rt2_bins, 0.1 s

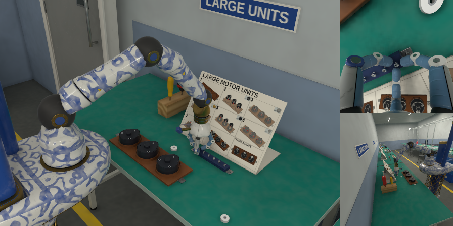R 575 -140 14, -1 1 -100, 87 49 0, 17, tips 0 -17 132, 14 8 132, -15 8 133. Base. Camera -292 -869 871, 59 62 -51, 73 -69 1

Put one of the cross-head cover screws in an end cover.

0 128 128 128 128 128 128 227 128 130 127 126 127 128 130 127 128 128 128 128
